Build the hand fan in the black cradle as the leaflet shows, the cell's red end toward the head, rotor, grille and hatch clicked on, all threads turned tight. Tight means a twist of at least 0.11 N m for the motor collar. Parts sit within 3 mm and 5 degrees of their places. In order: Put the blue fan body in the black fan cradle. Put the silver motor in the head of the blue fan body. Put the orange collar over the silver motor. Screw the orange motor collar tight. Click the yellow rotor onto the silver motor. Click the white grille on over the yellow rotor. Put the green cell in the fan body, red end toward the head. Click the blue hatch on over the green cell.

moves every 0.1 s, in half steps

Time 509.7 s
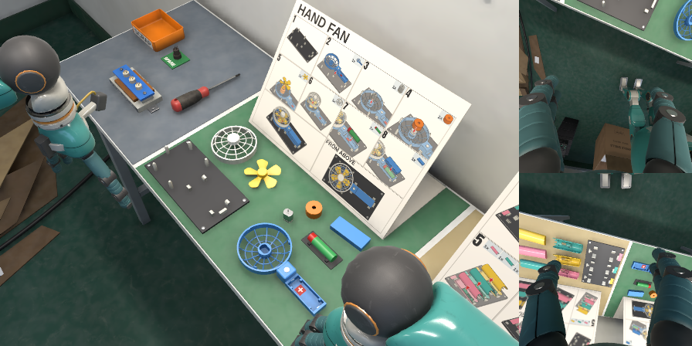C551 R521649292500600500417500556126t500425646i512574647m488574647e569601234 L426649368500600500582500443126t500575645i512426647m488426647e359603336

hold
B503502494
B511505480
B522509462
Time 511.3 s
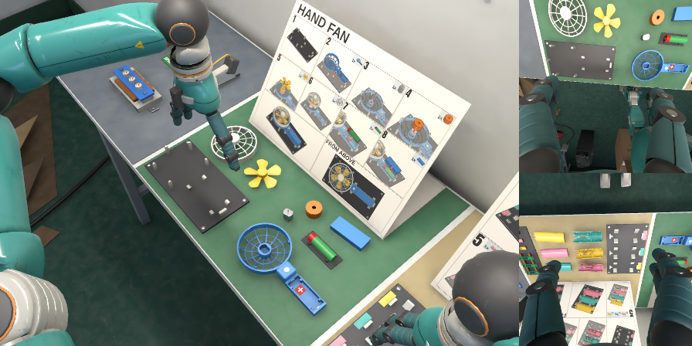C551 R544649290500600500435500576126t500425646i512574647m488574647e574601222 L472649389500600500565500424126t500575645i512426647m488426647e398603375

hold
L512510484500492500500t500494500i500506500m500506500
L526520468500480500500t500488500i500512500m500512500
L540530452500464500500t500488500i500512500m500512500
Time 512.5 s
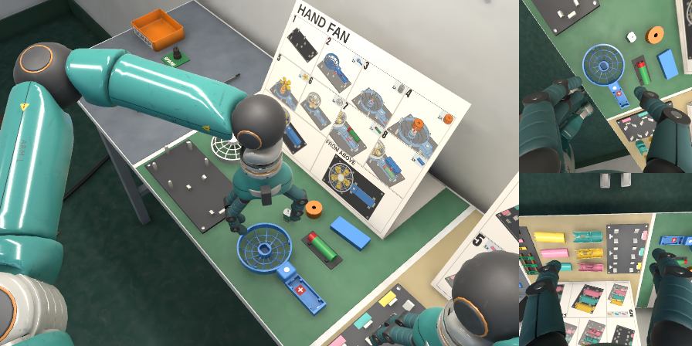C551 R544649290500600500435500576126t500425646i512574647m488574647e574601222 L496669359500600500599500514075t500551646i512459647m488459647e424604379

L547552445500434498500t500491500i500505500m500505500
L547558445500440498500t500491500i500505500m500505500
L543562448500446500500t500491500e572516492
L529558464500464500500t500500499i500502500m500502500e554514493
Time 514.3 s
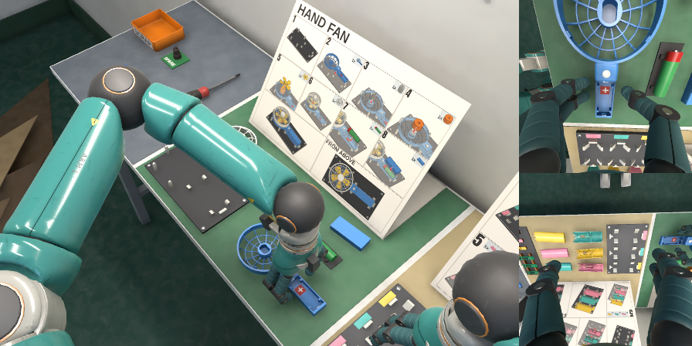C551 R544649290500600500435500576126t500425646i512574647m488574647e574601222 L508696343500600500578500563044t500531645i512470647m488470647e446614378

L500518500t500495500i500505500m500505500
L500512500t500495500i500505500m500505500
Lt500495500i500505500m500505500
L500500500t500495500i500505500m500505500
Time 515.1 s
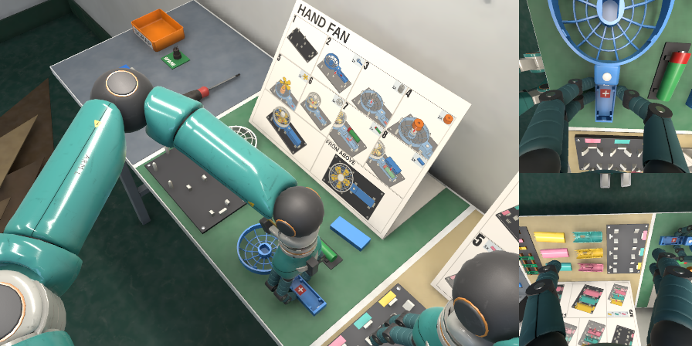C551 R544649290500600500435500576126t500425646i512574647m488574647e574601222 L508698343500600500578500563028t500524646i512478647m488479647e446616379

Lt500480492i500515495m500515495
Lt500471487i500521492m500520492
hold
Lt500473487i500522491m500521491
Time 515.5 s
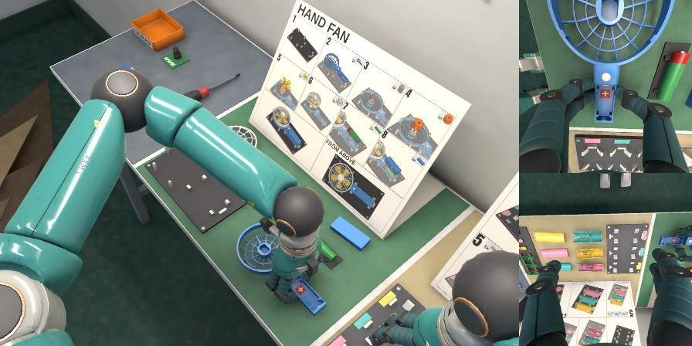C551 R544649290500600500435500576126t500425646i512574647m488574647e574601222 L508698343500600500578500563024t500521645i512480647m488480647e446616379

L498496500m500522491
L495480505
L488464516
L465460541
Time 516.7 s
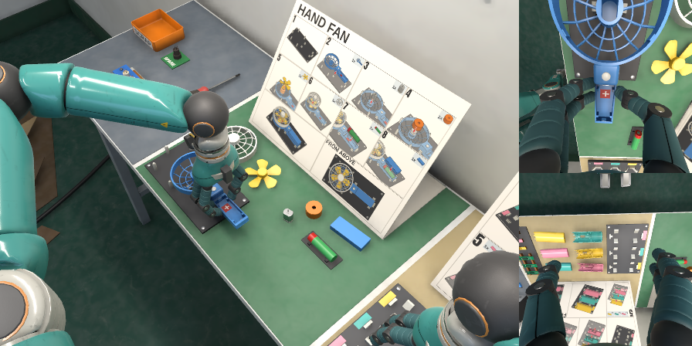C551 R544649290500600500435500576126t500425646i512574647m488574647e574601222 L472687385500600500578500562024t500520645i512480647m488480647e402610378

L425504587
L446514564
L465520541
L484516518
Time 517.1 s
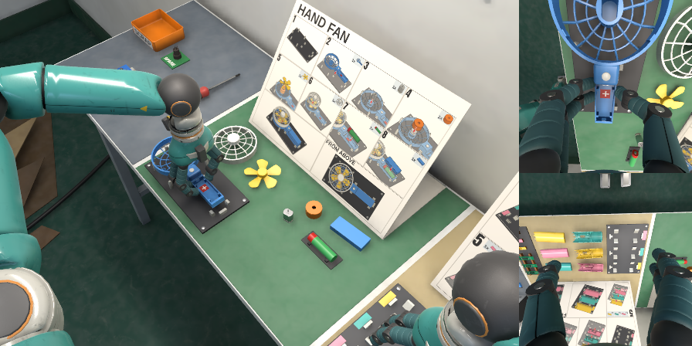C551 R544649290500600500435500576126t500425646i512574647m488574647e574601222 L462690397500600500578500562024t500520645i512480647m488480647e393610375

L495510507
hold
hold
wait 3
L502500500
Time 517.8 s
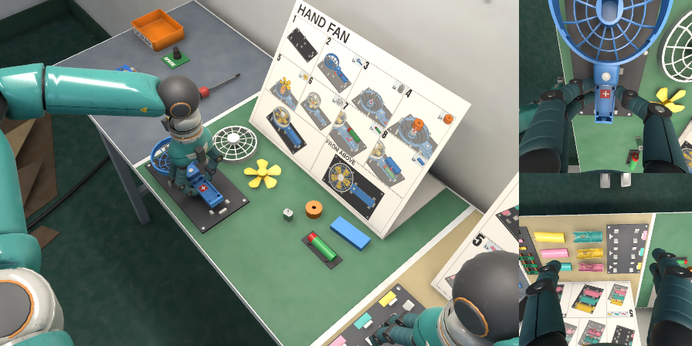C551 R544649290500600500435500576126t500425646i512574647m488574647e574601222 L462691397500600500578500562024t500520645i512480647m488480647e393610375

L506504497501502504500
L510506497501502506500
L510506497501500506500
L506508499
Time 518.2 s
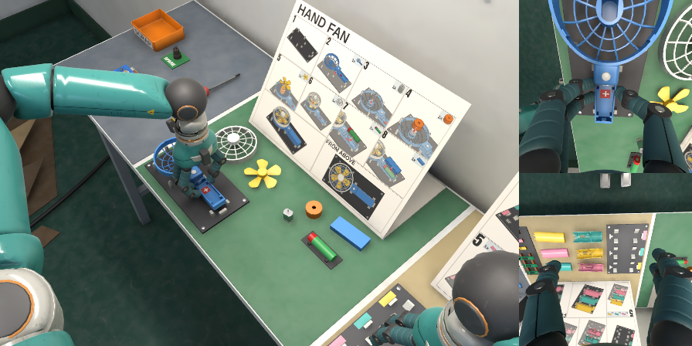C551 R544649290500600500435500576126t500425646i512574647m488574647e574601222 L463692397497600501579502562024t500520645i512480647m488480647e396611377

L502510500
L500510500
L500510500
L500510502e506496501
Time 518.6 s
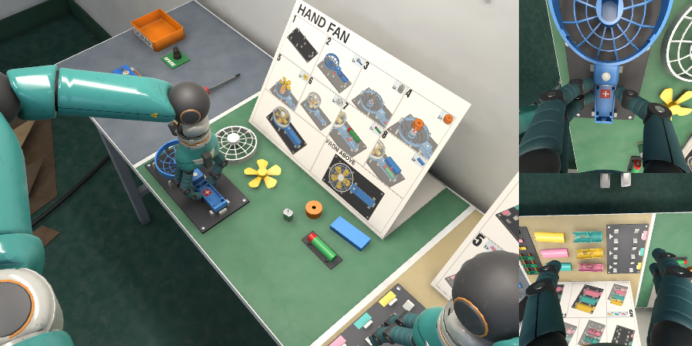C551 R544649290500600500435500576126t500425646i512574647m488574647e574601222 L463694397496600501579502562024t500520645i512480647m488480647e397612377

L500510502
L500510500
L498510500
L500506500
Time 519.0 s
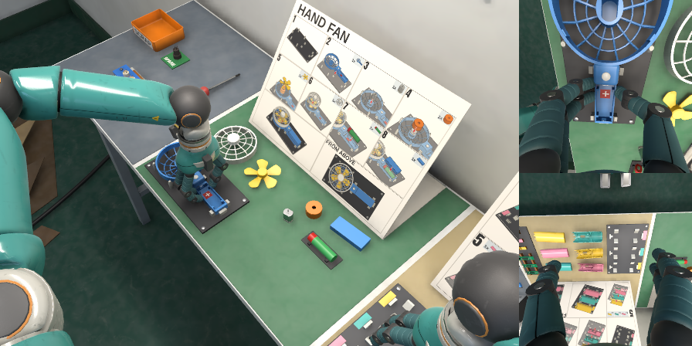C551 R544649290500600500435500576126t500425646i512574647m488574647e574601222 L463697397496600501579502562024t500520645i512480647m488480647e398611377

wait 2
Lt500476490i500520492m500520492
L500502500t500489496i500509497m500509497
Lt500501500i500499500m500499500
Lt500502500i500498500m500498500
L500500500t500503500i500497500m500497500
Lt500503500i500497500m500496500
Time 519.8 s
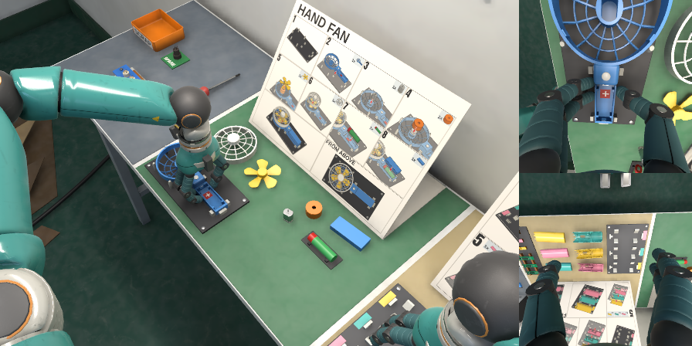C551 R544649290500600500435500576126t500425646i512574647m488574647e574601222 L463697397496600501579502562030t500524645i512477647m488477647e398612377

Lt500506500i500495500m500493500
L500494500t500501500i500501500m500501500
L500476498t500502501i500501500m500501500
L502456498t500493499i500507499m500507499
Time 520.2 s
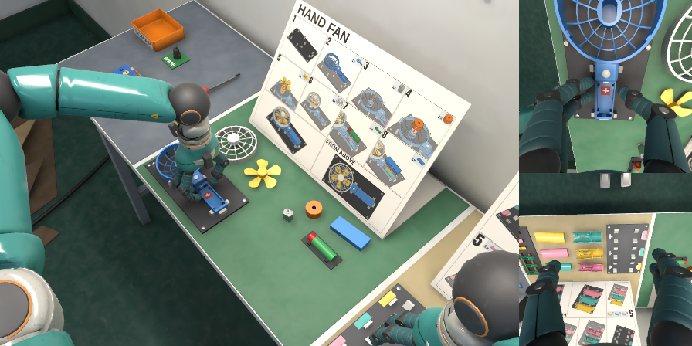C551 R544649290500600500435500576126t500425646i512574647m488574647e574601222 L464693397497600501579502562034t500526645i512476647m488476647e397611377

L515452494498498500500t500485496i500512497m500512497
L537458487498494498500t500497499i500503499m500502499
L569466474500488498500t500503502i500497501m500497501
L594474465502482498500t500507503
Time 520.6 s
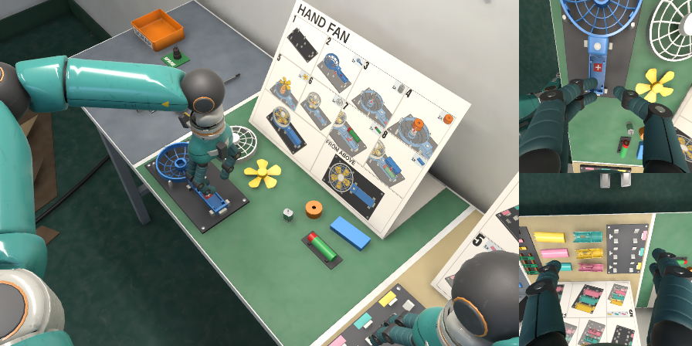C551 R544649290500600500435500576126t500425646i512574647m488574647e574601222 L474685393498600500575502567025t500521645i512480646m488479646e401610378

L607482459500478498500i500496501e589494516
L609488459500478498500t500502500m500499500
L609492459501480496500
L602500462501482496500
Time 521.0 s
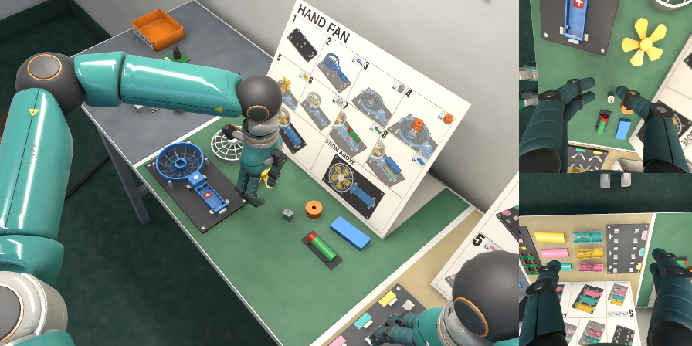C551 R544649290500600500435500576126t500425646i512574647m488574647e574602222 L498682384499600500563500578030t500524646i512477647m488477646e421609381

L579512471500488498500
L550520481500494498500
L523516491
L506508497
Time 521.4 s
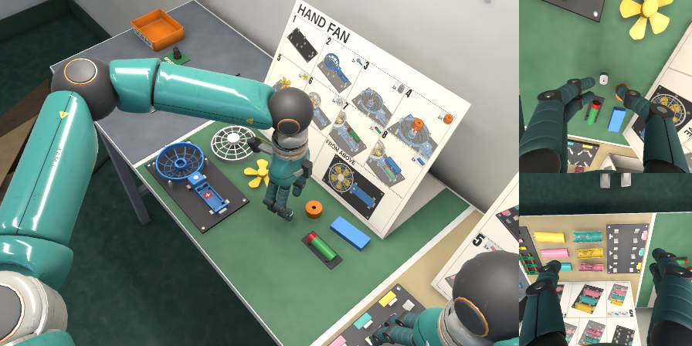C551 R544649290500600500435500576126t500425646i512574647m488574647e574602222 L507686380500600500560500580030t500524645i512477647m488477646e433612381

L498504500500500500500
hold
hold
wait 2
L500508500
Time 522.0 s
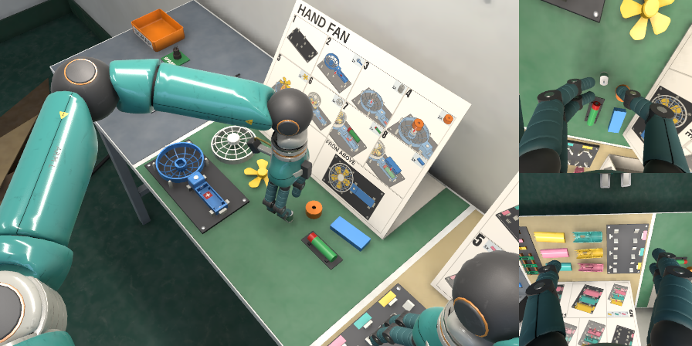C551 R544649290500600500435500576126t500425646i512574647m488574647e574602222 L507686380500600500560500580030t500524645i512477647m488477646e433612381

L498520500
L498530500500502500500
L498532500t500496500i500504500m500504500
L498530500t500495500i500505500m500505500
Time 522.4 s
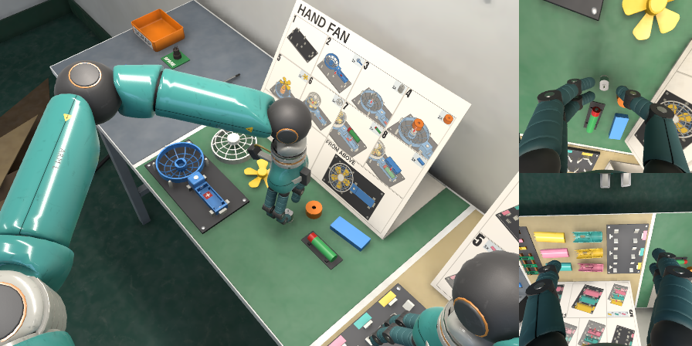C551 R544649290500600500435500576126t500425646i512574647m488574647e574602222 L507691380500600500560500580030t500524645i512477647m488477646e433614381

L500526500t500495500i500505500
L500518500t500495500i500505500m500505500
L500510500t500495500i500505500m500505500
Lt500495500i500505500m500505500
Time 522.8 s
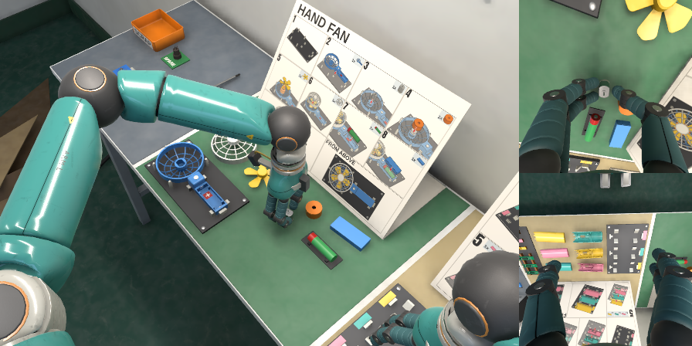C551 R544649290500600500435500576126t500425646i512574647m488574647e574602222 L506695380500600500560500580017t500517645i512484647m488484647e434616381

Lt500495500i500505500m500505500
Lt500495500i500505500m500505500
Lt500500499i500506500m500501500
Lt500497499i500503499m500502499
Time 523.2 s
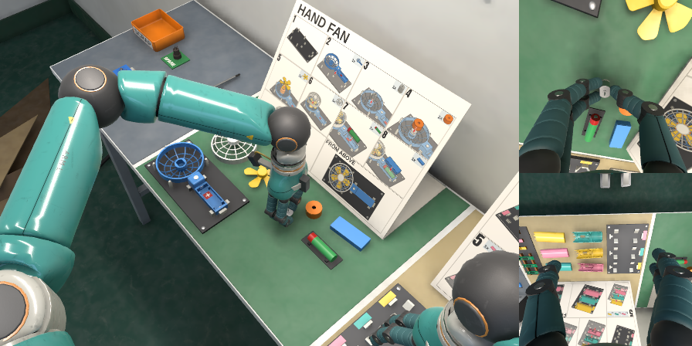C551 R544649290500600500435500576126t500425646i512574647m488574647e574602222 L506695380500600500560500580010t500514646i512488647m488487647e434616381

Lt500492496i500506497m500506497
Lt500487495i500507496m500508497
Lt500490496i500506497m500506498
Lm500506498
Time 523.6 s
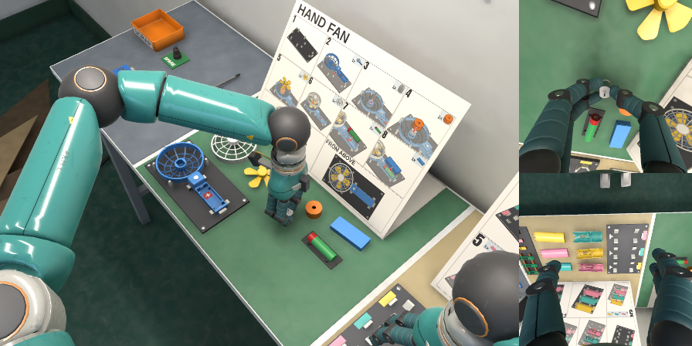C551 R544649290500600500435500576126t500425646i512574647m488574647e574602222 L506696380500600500560500580008t500513645i512489647m488487646e434616381

Lm500507497
L500498500i500507497
L494484503t500491496m500508497
L483470508500502500500
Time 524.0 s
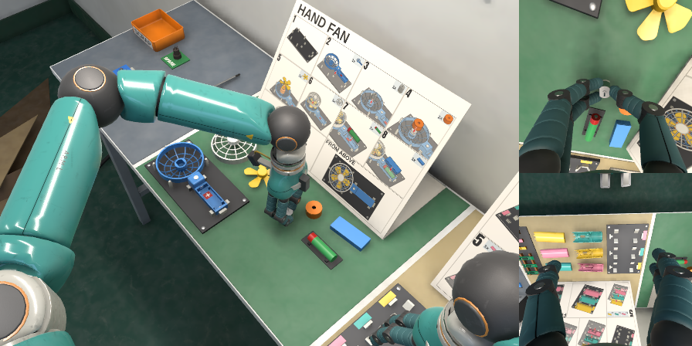C551 R544649290500600500435500576126t500425646i512574647m488574647e574602222 L506694380500600500560500580008t500513645i512489646m488488646e433615381

L455466526500506500500t500490496e454478502
L427470544500510500500i500508497e427478500
L409478555500512500500e413484498
L401484560498514502500e412490494
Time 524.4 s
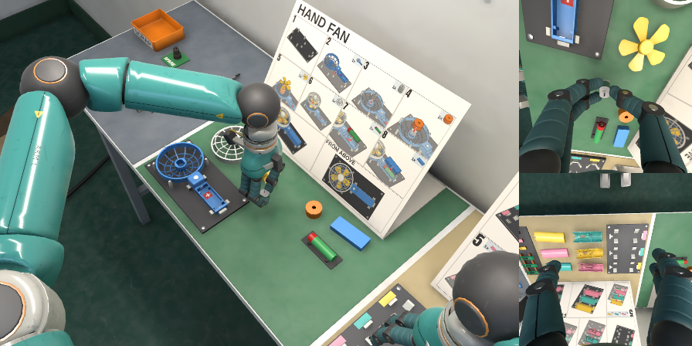C551 R544649290500600500435500576126t500425646i512574647m488574647e574601222 L492688389500600500565500576008t500513645i512489646m488488646e419611381

L400484562500516500500t500489496m500509497
L397488560500516500500
L397488560500518502500
L400490562500516502500t500489495i500509496
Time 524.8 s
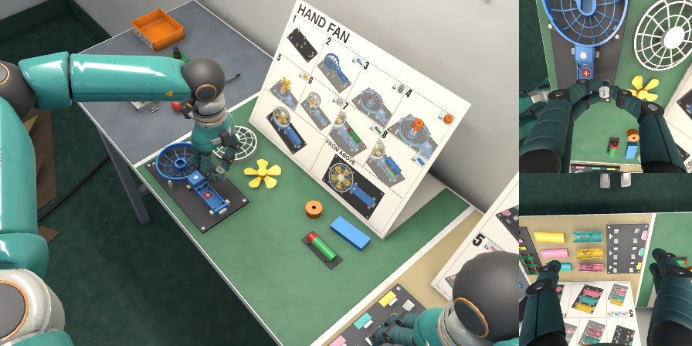C551 R544649290500600500435500576126t500425646i512574647m488574647e574601222 L473685400500600500573500568008t500513645i512489646m488487646e401610378

L403494560500514500500m500510496
L409500555500512500500t500488495
L431510542
L459520526500504502500
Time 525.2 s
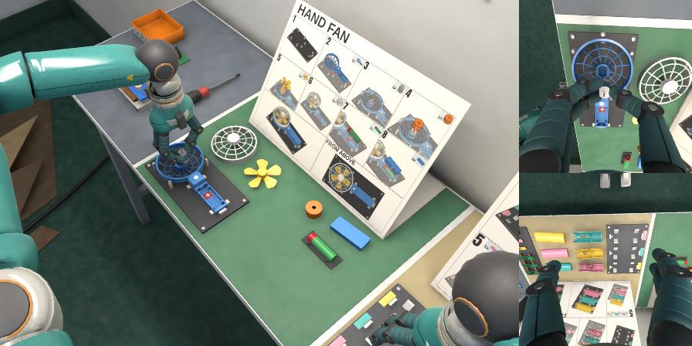C551 R544649290500600500435500576126t500425646i512574647m488574647e574601222 L453685413500600500579500561007t500512645i512489646m488487646e390609374

L482516513
L495510505
L500504500
hold
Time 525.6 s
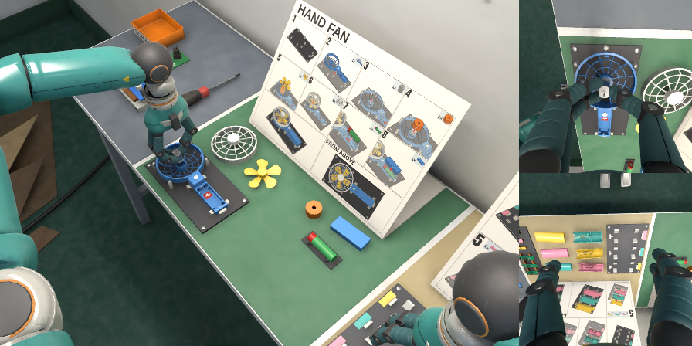C551 R544649290500600500435500576126t500425646i512574647m488574647e574601222 L449688415500600500580500560007t500512645i512489646m488487646e389610374

hold
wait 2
L502502500
L502506502496502501500
L502510502494504503500
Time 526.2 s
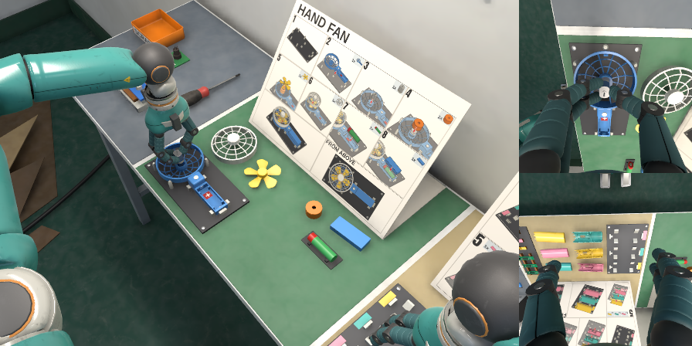C551 R544649290500600500435500576126t500425646i512574647m488574647e574601222 L449688415499600499580501560007t500512645i512489646m488487646e390610374

L502512502
L500510502
L500510500
L500510500
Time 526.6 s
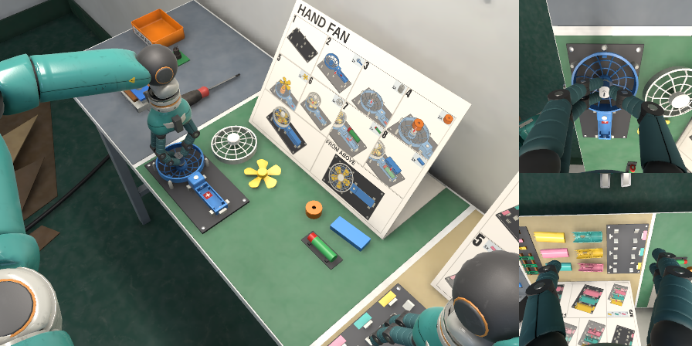C551 R544649290500600500435500576126t500425646i512574647m488574647e574601222 L450691416498600497581503559007t500512645i512489646m488487646e392611375

L500512500
L500510500
L500510500
L500508500
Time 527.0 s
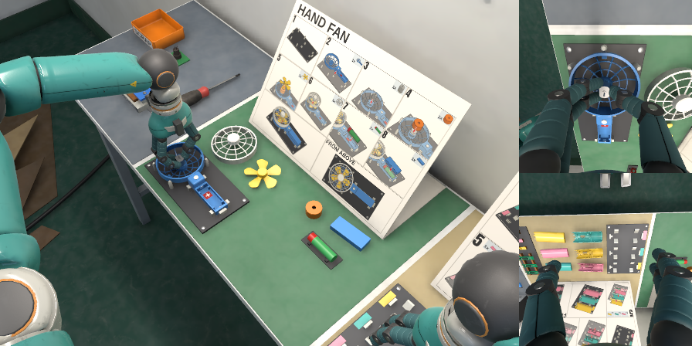C551 R544649290500600500435500576126t500425646i512574647m488574647e574601222 L450693415498600498581503559007t500512645i512489646m488487646e392611375

hold
L500502500
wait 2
L500504500t500494497i500505498m500506498
Lt500499500i500501500m500501500
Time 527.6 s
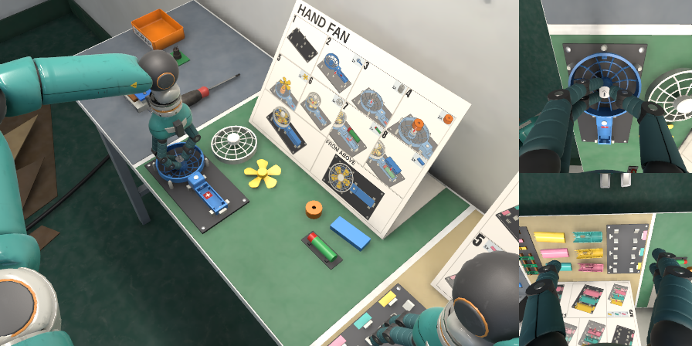C551 R544649290500600500435500576126t500425646i512574647m488574647e574601222 L450693415498600498581503559008t500513645i512489646m488488646e392612375

Lt500501500i500499500m500499500
Lt500502500i500497500m500497500
L500502500t500503499i500495500m500495500
Lt500507499i500491500m500491500
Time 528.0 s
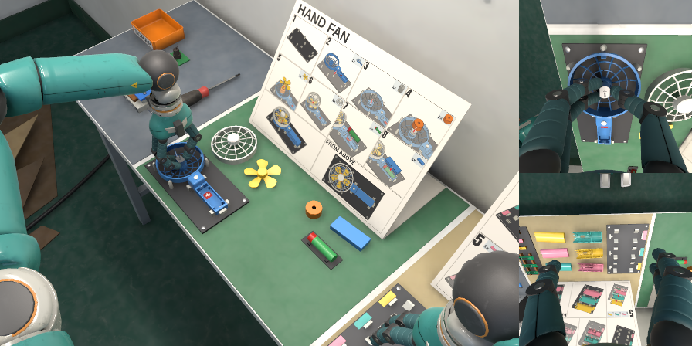C551 R544649290500600500435500576126t500425646i512574647m488574647e574601222 L450693416498600498581503559013t500516645i512487646m488485646e392612375

Lt500507500i500490501m500491501
L500496500t500504500i500491501m500492501
L500476500t500510501i500487501m500490501
L504456497t500511500i500489500m500491500
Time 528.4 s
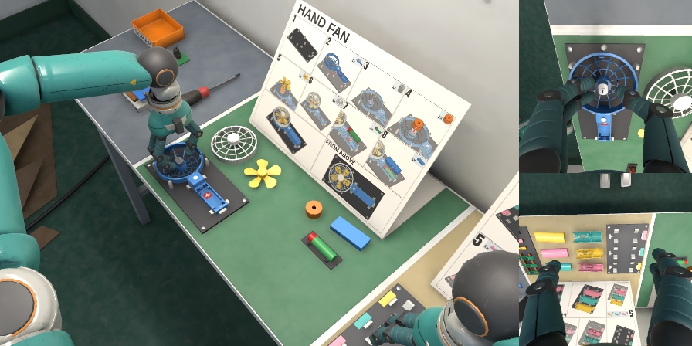C551 R544649290500600500435500576126t500425646i512574647m488574647e574601222 L450690415498600498581503559034t500525645i512474647m488474647e392611375

L525456489500496500500i500492500
L551466477500490500500
L582478465500482500500i500499500e544494514
L603488456502478500500
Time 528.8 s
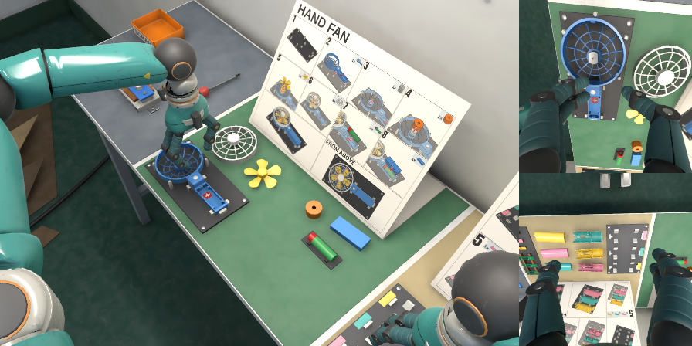C551 R544649290500600500435500576126t500425646i512574647m488574647e574601222 L463684410499600498575502566046t500532645i512469647m488469646e396610376

L612494450502474500500
L612498448502470498500
L608500451502468498500
L608500451502468500500
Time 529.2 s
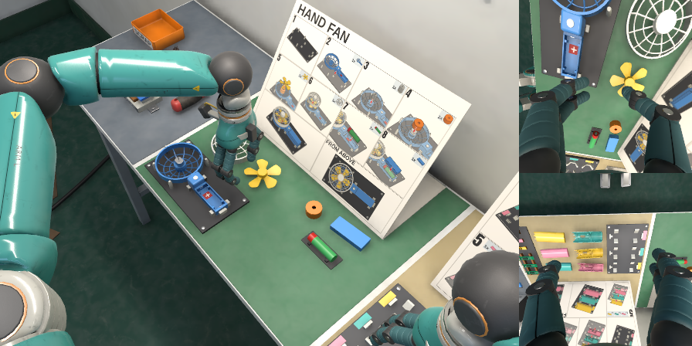C551 R544649290500600500435500576126t500425646i512574647m488574647e574602222 L487683399500600499559501581046t500532645i512469647m488469646e413611380

L611500453500468500500e596502505
L612502450502470498500e603498498
L610506451502474498500
L601514454502480500500
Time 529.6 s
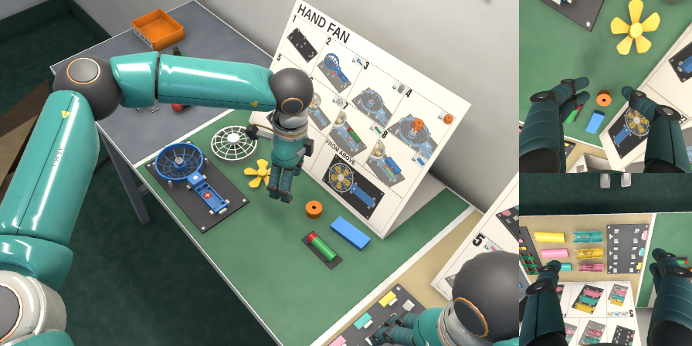C551 R544649290500600500435500576126t500425646i512574647m488574647e574601222 L510684388500600500541500591046t500532645i512469647m488469646e434611380

L578518465500486500500
L549524477
L521518491500498498500
L506510499
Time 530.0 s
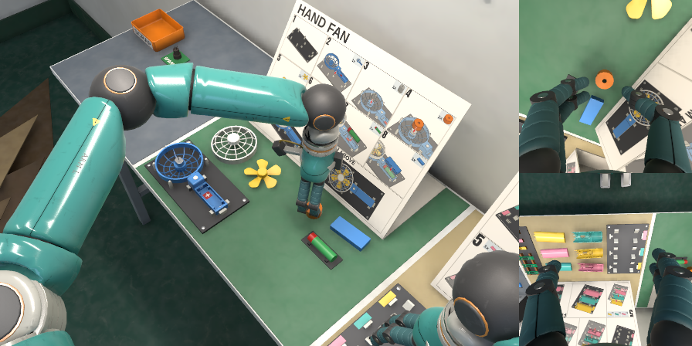C551 R544649290500600500435500576126t500425646i512574647m488574647e574601222 L520688384500600500536500593046t500532645i512469647m488469646e446614378

hold
hold
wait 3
L500510498
L500520498
